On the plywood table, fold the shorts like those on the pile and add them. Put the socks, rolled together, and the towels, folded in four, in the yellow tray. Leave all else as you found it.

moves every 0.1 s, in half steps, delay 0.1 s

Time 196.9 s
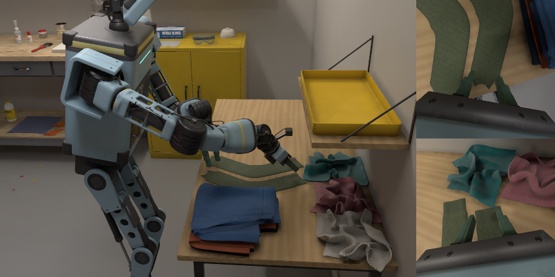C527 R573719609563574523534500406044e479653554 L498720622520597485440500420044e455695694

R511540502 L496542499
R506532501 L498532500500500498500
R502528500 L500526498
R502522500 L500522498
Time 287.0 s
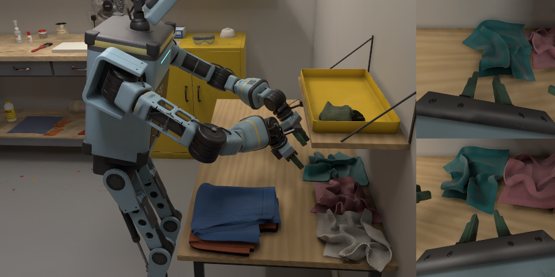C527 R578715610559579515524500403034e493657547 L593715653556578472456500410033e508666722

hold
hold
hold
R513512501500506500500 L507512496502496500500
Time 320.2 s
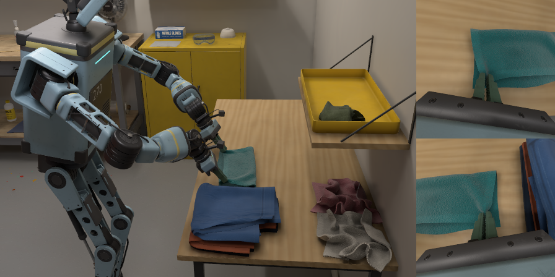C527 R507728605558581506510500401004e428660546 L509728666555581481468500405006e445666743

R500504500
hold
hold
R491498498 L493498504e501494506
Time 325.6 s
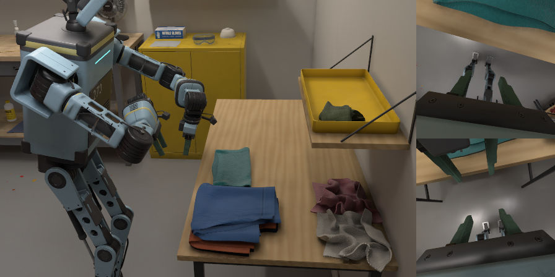C527 R446713643535594498494500400059e434666567 L470713641476597501494500400059e455660711

hold
hold
hold
B501500500
B507500500
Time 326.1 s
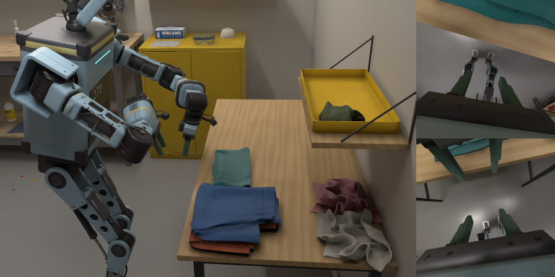C527 R446713643534594498494500400059e434666567 L470713641476597501493500400059e455660711

B518500500
R504502499 B532500500
B544500499
B553499499
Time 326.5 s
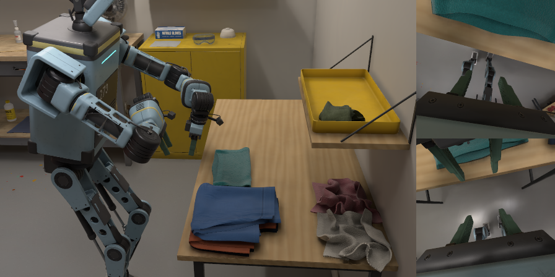C527 R458713641535594498494500400059e446666566 L482713640476597501493500400059e467660710

B559499499
B562500499
B562500499
B560500500
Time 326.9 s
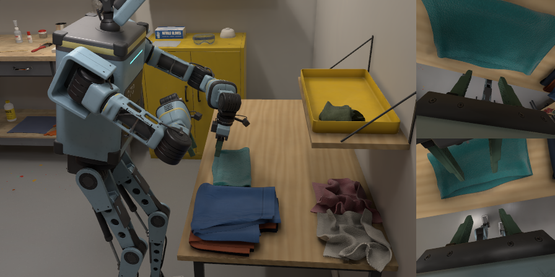C527 R485713638534594498493500400059e472666562 L509713636476597501493500400059e493660706

B554500500
B545499499
B534499499
B521500500
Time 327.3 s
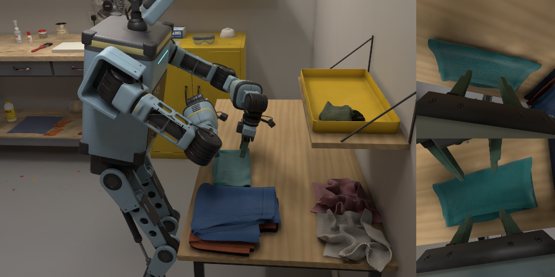C527 R505713635534594498493500400059e492666559 L529713633476597501493500400059e514660704

B508500500
hold
hold
hold
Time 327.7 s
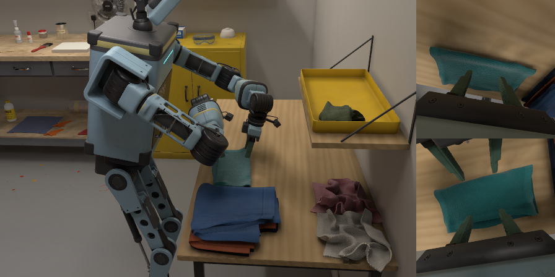C527 R506713635534594498493500400059e494666559 L530713633476597501493500400059e516660703

hold
hold
hold
hold
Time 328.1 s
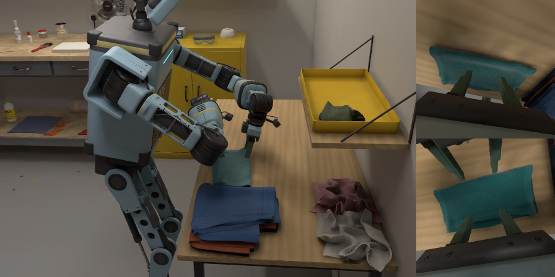C527 R507713635534594498493500400059e494666559 L531713633476597501493500400059e516660703

R500514500 L498514502
R502528500500498500500 L501528504500498500500
R502540500 L499540506
R502544500 L499544504500498500500
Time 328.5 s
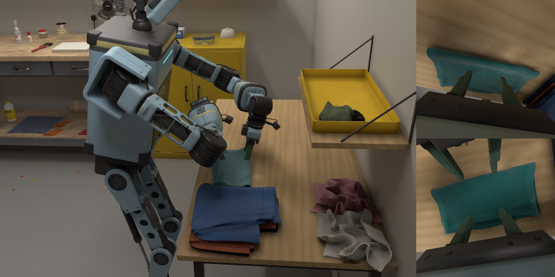C527 R507718635534594498494500400059e493668559 L531718634476597501493500400059e515662704

R502542500500498500500 L499544504
R500538500 L498540502500498500500
R500534500 L500534502
R500530500e496506501 L500530500
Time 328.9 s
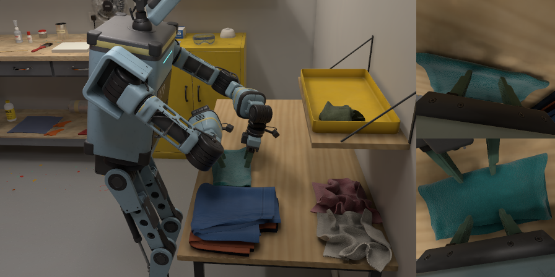C527 R507727635534594498495500400059e490671559 L530727635476597501495500400059e512666703

R500524500 L500524500
R500518500 L500518500
L498514502
R500506500
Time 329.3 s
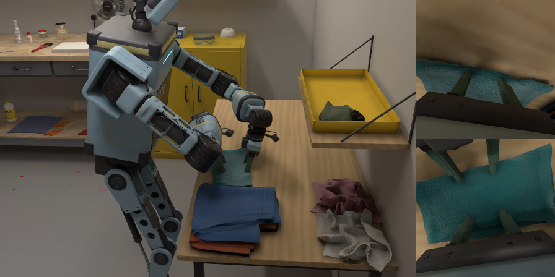C527 R507730635535594498495500400059e490672559 L531730635476597501495500400059e512667703

R500508500
hold
R500506500500500500494 L500506500502500500493
hold
R500508500500500502497
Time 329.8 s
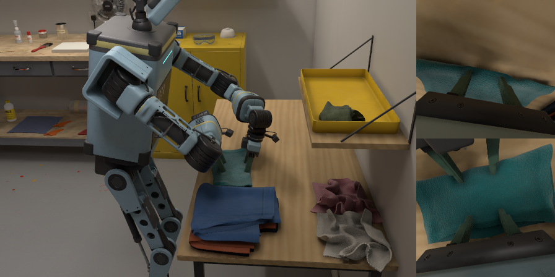C527 R507730635535594498495500400053e490672559 L531730634476597502495500400053e512667702

hold
R500506498498500500494 L498504502500500502492
hold
R500508498500500502497 L500506502500500500497
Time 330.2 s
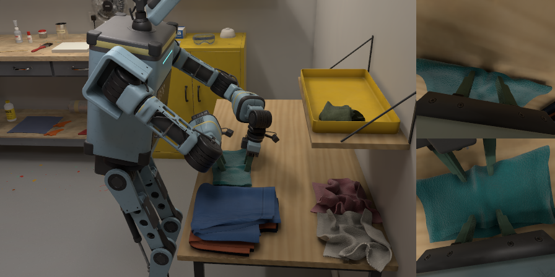C527 R507730635535594498495500400045e490672559 L530730634476597502495500400045e512667702

hold
R500508498500500500494 L500506500500500500494
hold
R502508498498500502497 L500506502500500500497
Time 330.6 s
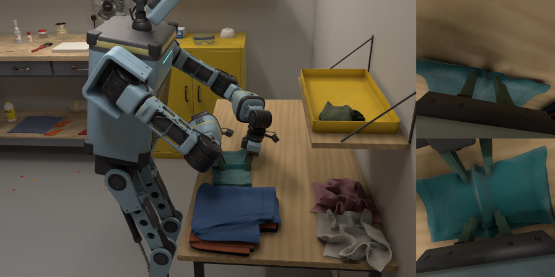C527 R507730635535594499495500400037e490672559 L530730634476597502495500400037e512667702

hold
R502508498500500500493 L500506500500500500493
R502508498500500500500
R500508498500500500491 L500506500500500500491
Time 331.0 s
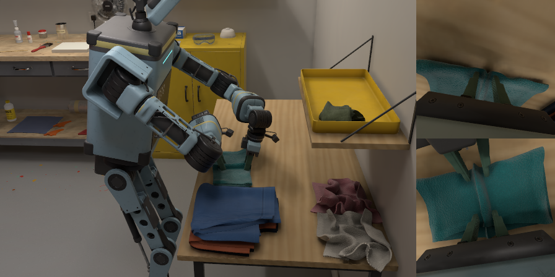C527 R507730635535594499495500400029e490672559 L531730635476597501494500400029e512667702

hold
R500508498498500502490 L500506502500500500490
R500508498498500502490 L500506502500500500490
R500508498498500502493 L500506502500500502493
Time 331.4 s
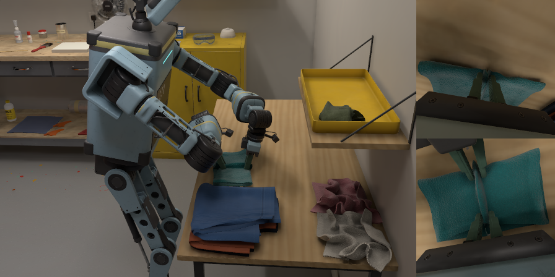C527 R507730635535594499495500400014e490672559 L531730634476597501494500400014e512667702

R500508498500500500493 L500506502500498502493
R500508498500500500494 L500506502500498500495
R500508498498502502495 L500506502502500500495
R500508498498502502495 L500506502502500500495
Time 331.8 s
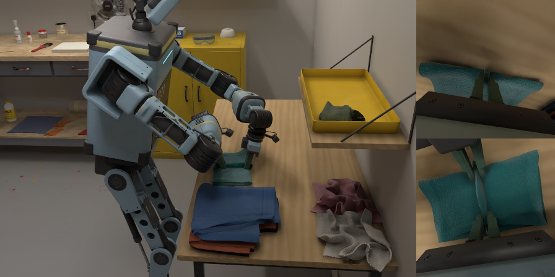C527 R507730635535594499495501400010e490672559 L531730634476597501495500400010e512667702

R498508498500500502495
hold
hold
R498498498 L500494502
